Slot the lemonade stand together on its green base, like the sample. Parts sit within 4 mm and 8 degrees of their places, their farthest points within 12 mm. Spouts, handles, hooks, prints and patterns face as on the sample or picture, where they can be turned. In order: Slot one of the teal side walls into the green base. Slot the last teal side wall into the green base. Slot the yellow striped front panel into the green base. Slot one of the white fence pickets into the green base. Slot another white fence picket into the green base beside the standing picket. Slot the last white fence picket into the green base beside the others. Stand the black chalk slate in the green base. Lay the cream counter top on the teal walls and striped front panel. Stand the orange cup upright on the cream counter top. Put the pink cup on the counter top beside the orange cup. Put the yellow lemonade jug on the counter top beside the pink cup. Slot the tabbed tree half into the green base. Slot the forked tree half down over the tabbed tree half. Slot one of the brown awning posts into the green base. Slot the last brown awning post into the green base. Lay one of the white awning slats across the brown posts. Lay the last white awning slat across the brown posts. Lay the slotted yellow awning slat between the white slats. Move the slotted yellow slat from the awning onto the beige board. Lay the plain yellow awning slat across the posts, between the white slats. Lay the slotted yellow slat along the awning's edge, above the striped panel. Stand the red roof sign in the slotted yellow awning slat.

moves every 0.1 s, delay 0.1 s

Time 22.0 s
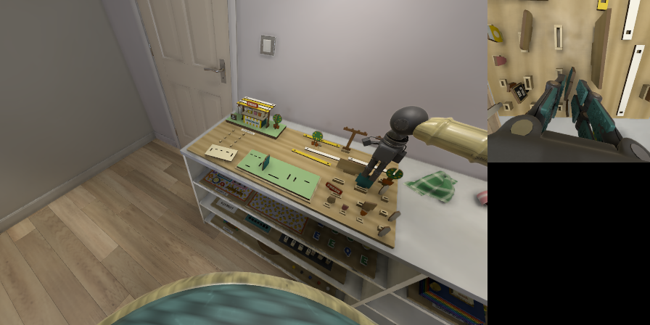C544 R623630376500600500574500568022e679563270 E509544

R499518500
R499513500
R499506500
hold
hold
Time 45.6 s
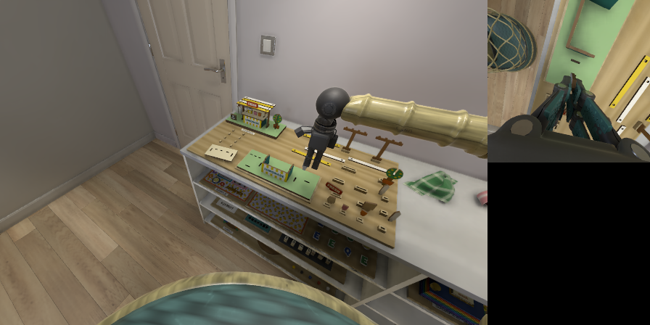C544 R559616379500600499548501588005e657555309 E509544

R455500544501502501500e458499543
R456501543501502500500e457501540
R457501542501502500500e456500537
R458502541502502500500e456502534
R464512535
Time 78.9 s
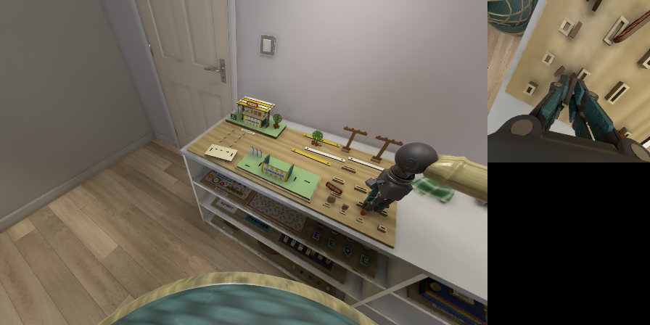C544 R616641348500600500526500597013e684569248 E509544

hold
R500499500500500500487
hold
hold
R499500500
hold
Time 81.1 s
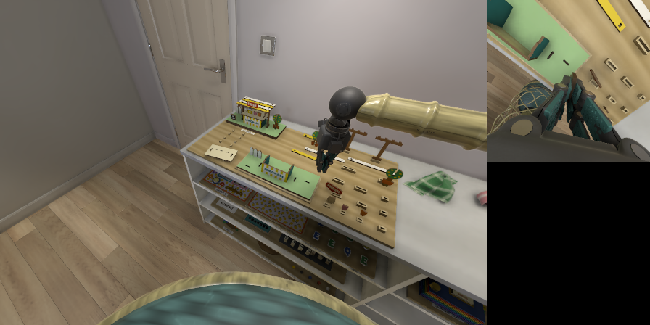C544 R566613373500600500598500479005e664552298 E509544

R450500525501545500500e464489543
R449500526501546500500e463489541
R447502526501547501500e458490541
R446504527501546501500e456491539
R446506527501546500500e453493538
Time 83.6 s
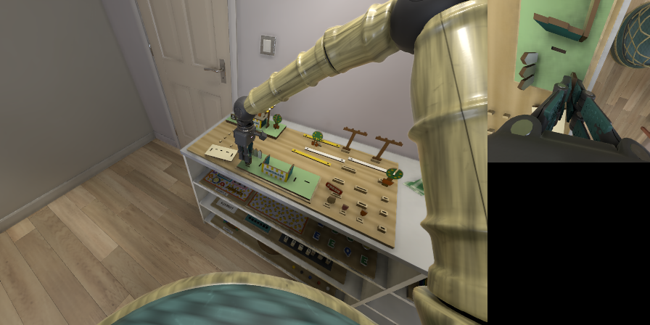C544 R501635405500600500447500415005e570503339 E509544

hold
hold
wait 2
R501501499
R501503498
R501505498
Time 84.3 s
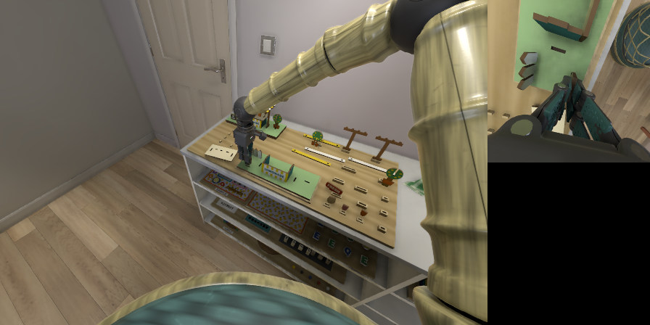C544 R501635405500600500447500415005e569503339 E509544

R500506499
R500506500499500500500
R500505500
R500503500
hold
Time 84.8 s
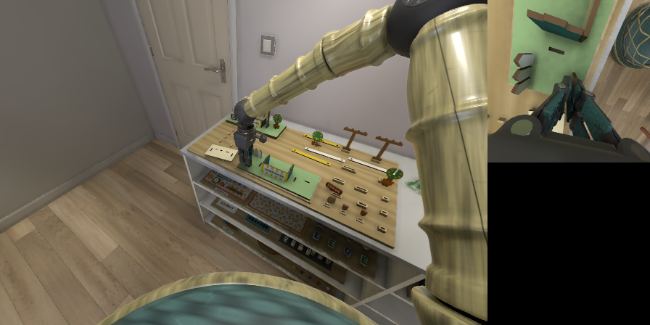C544 R501638404500600499447499415005e569504340 E509544

hold
R500506500
R500512500
R500513500e493504503
R500511500
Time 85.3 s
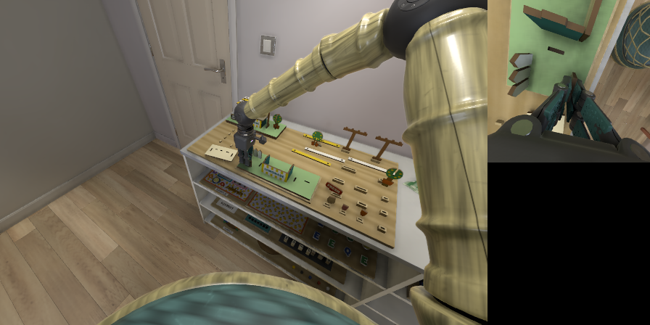C544 R501641404500600499447499415005e568505341 E509544

R500510500
hold
R500510500500500500500
hold
R500509500500500500511
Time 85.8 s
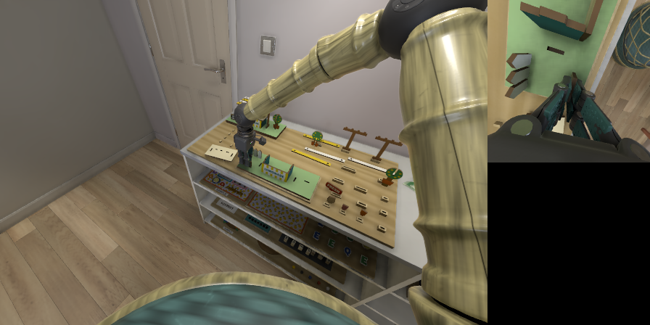C544 R501641405500600499447500415005e567505341 E509544

R500506500
R500500500
R500494499
hold
hold
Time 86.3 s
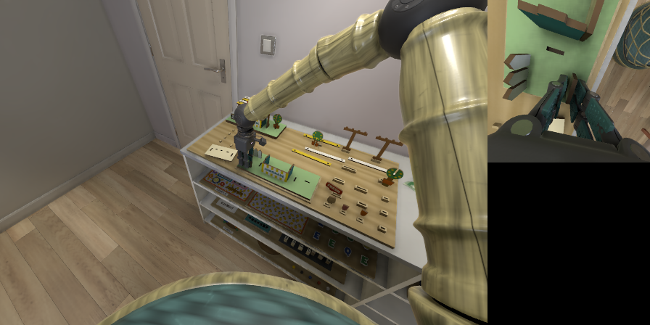C544 R501641404500600499447500415017e567505341 E509544

hold
R500488500
R499477500500500500540
R497474502500500500540
R492479506500499500540
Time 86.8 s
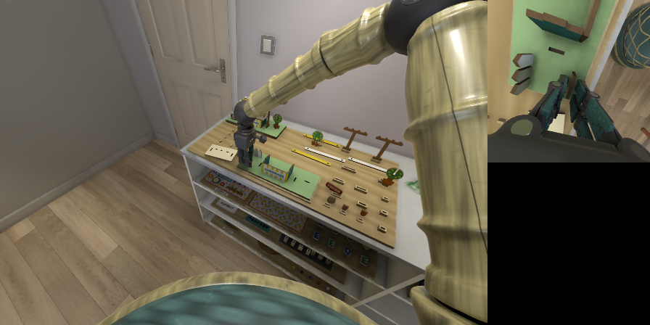C544 R501635404500600500447500415020e568501338 E509544

R479487517500496500540
R465493527500494500540
R457499533500493500540
R454501534500492500527
R460506530501492500500
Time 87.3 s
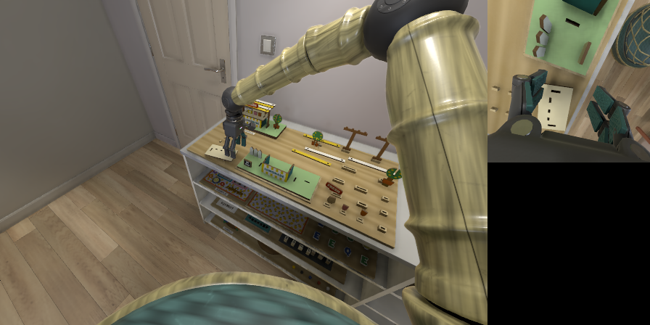C544 R485630416500600499455499411098e556511345 E509544

R468511525501493500500
R477517519501495501500
R484521513501497501500
R492520506501498500500
R497515502
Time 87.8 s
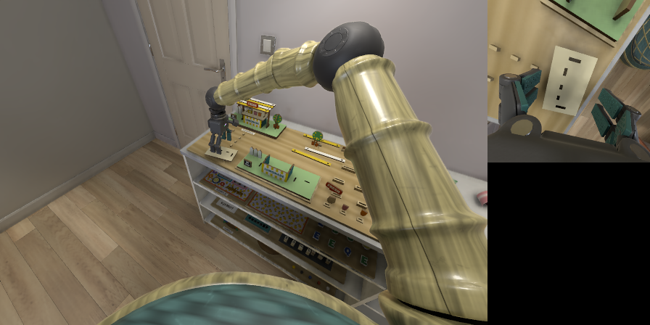C544 R471638427500600499464499407098e546525351 E509544

R500508500
R501503500
hold
hold
R498503500500500500495
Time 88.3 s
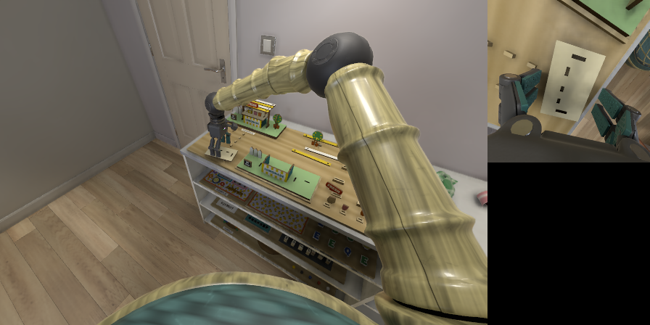C544 R471641427500600500464500407098e545526351 E509544

R497506501
R497509501
R499510501
R500509500
R500506500
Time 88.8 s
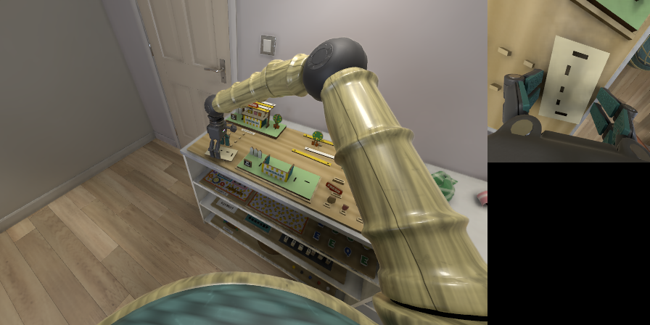C544 R470645428500600500464500407092e544529352 E509544

hold
hold
hold
R500500500500500500484
hold
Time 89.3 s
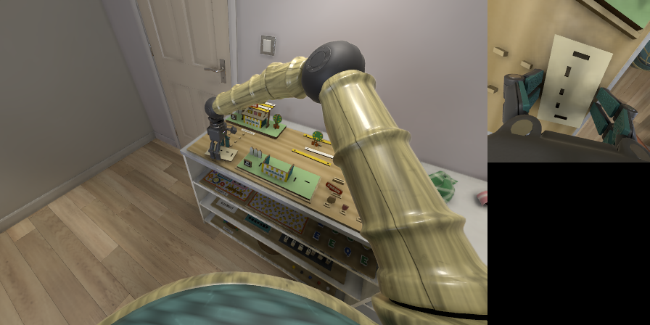C544 R470646428500600500464500407089e544530353 E509544

hold
hold
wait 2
R500487499500494500490
R502474498500487500500
R508463496500478500500
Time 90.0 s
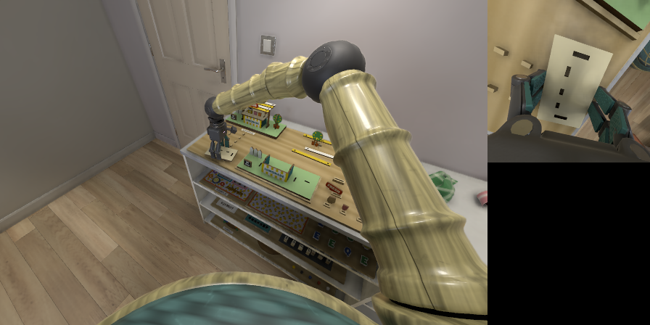C544 R470645427500600500467500405083e544529352 E509544

R514461492500469500500
R523465489500462500500
R529472484499458500500
R534481482499455500500
R536488481499454500500
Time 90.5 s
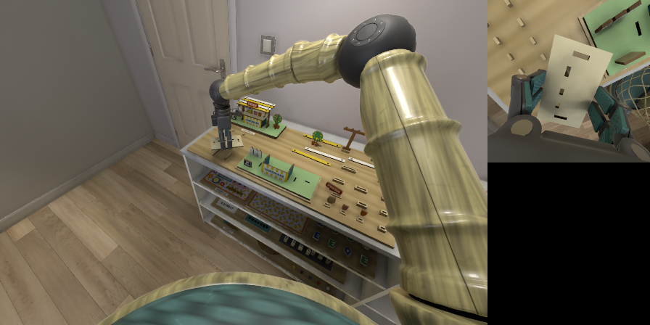C544 R481625422500600501535501406083e567518348 E509544

R536494481499454500500
R536497481500454499500
R536500481500454499500
R536500481499454499500
R536501481499454500500
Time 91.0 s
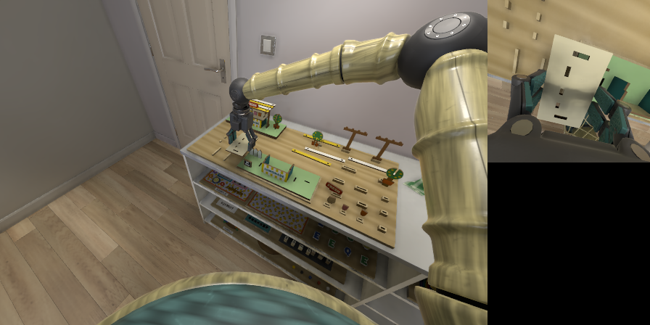C544 R500622412500600501594500466083e593520343 E509544

R537500481500454500500
R538500480500454499500
R539500479499454499500
R541502478499455499500
R542503478499458500500
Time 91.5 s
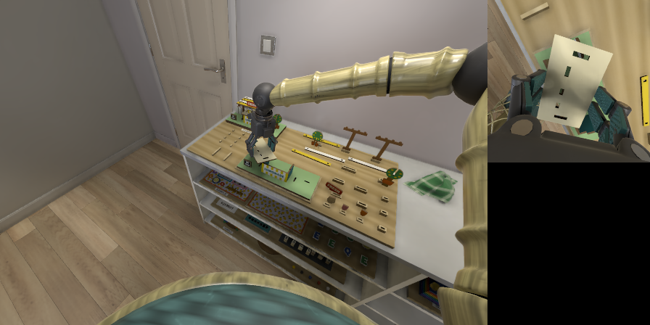C544 R519622402500600501591500542083e612524337 E509544

R536504481499466500500
R528506486500476500500
R516508492500486499500
R507509496500493499500
R501506498
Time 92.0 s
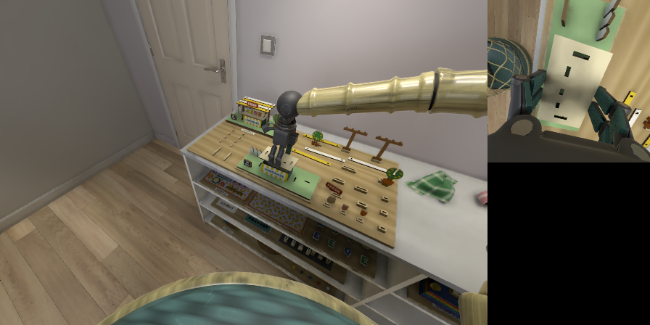C544 R536626393499600501554500584083e630530327 E509544

hold
hold
R500502500
R500505500499500500500
R499507500
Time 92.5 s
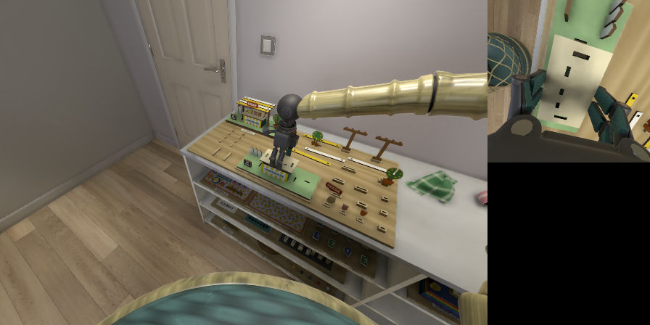C544 R537628393500600500553500585083e630530327 E509544

R499506500
hold
hold
R500504500
R500507500
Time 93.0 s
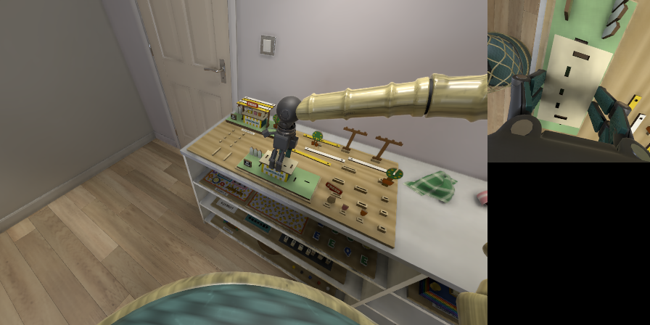C544 R536630393499600500553500585083e630531328 E509544

R500507500
R500506500
hold
hold
R500502500500500500510
R500501500500500500508
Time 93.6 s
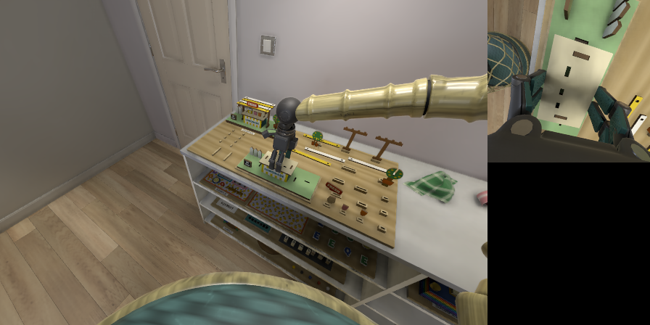C544 R536630393500600500553500585083e630532329 E509544

hold
hold
hold
hold
hold
R501489498500500500460
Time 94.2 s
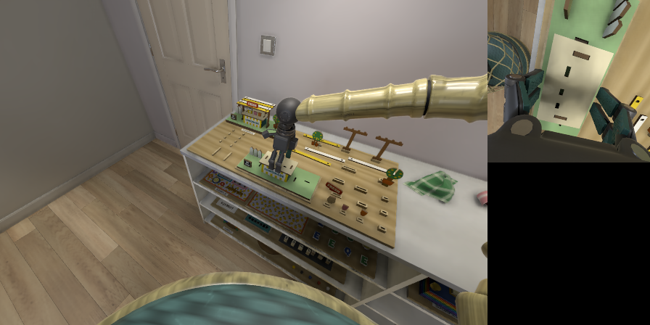C544 R536631393500600500553500585091e630532329 E509544

R505479495500501500460
R518477486500502500460
R531483477500503500467
R543491470500504500500
R548498466500505500500
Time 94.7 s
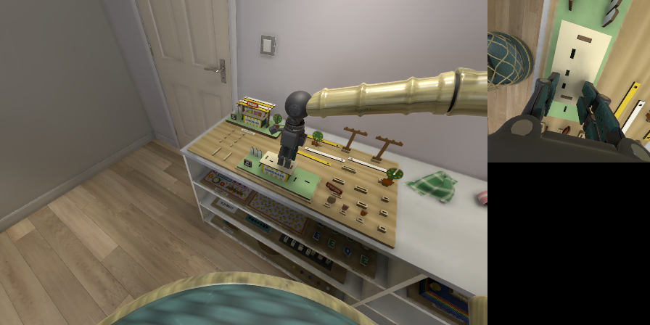C544 R544623388500600500555500583035e637527320 E509544

R550500464500505500500
R550500463499505500500
R550500463499506500500e541512448
R551501464499506500500e539515445
R551502464499506499500e537519443
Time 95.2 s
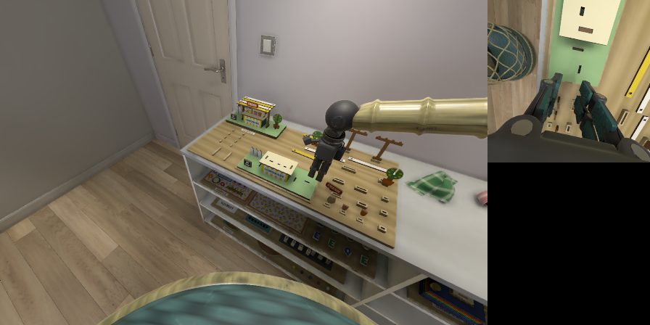C544 R570622369499600500563500577034e660530294 E509544

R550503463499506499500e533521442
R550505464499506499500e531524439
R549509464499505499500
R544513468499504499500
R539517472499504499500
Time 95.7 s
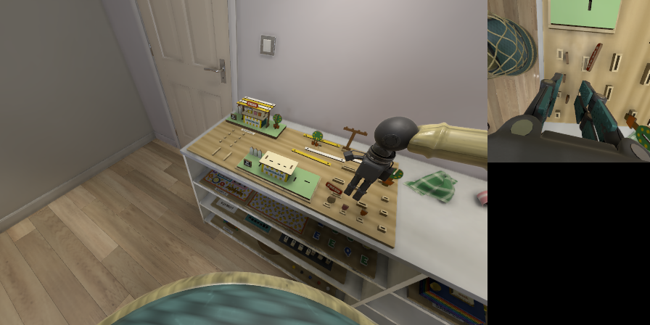C544 R600625348499600500571500570034e680546256 E509544

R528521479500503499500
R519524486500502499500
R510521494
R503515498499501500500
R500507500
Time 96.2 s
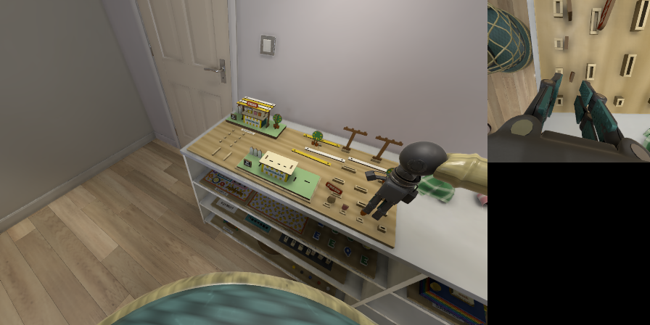C544 R611635340499600500574500567034e683555245 E509544

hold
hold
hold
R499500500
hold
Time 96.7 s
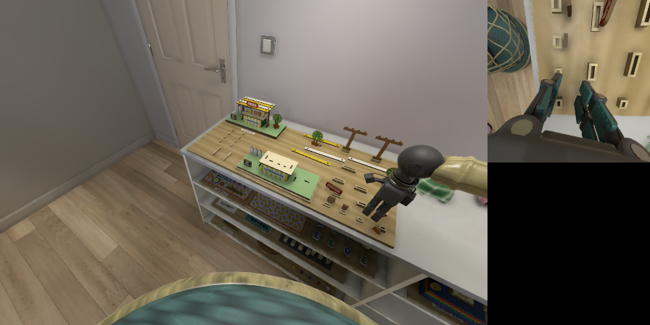C544 R611637340499600500575501567034e683555246 E509544

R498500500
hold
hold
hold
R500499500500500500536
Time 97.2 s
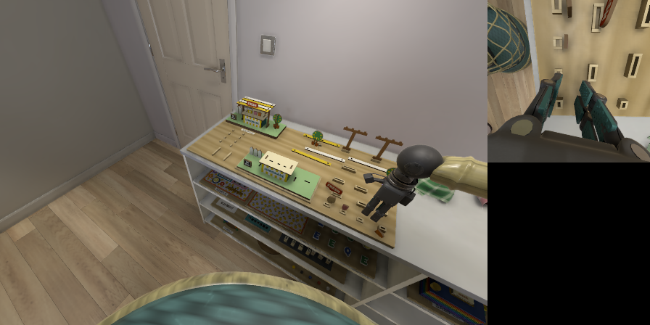C544 R611637340499600500575501567034e683555246 E509544

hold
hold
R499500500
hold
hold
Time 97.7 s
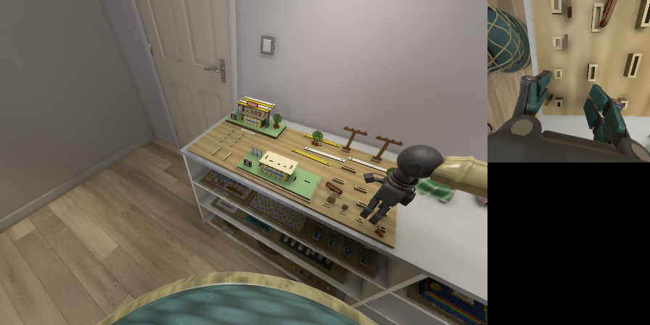C544 R611637340499600500575501567070e683555246 E509544

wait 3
R500495496500503499464
R500491491500507499500
R500493484500512500500
R500497479500515500500
R500502480500514500500
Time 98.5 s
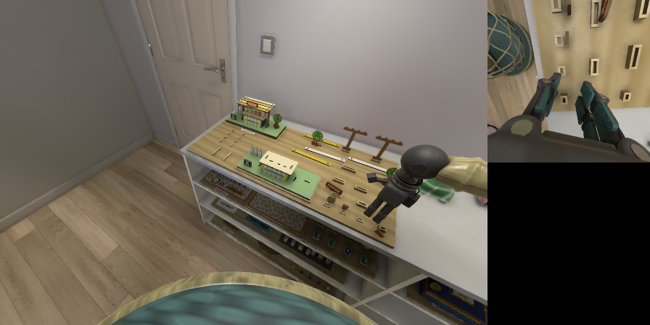C544 R611634335500600500583500556034e684558239 E509544

R500506484500511500500
R500509491500507500500
R499509496500504500500
hold
R500501500
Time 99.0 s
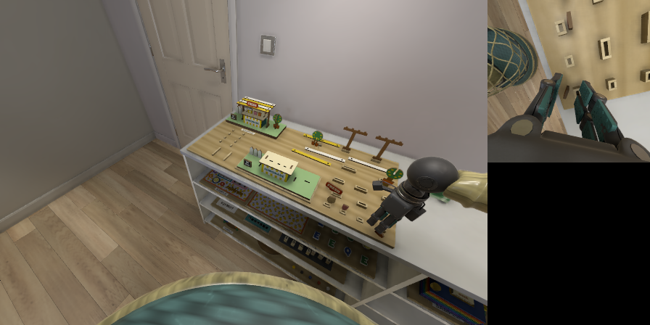C544 R611638329500600500590500543034e684562235 E509544

R500500500
hold
R499500500500500500486
R500502500
R500506500
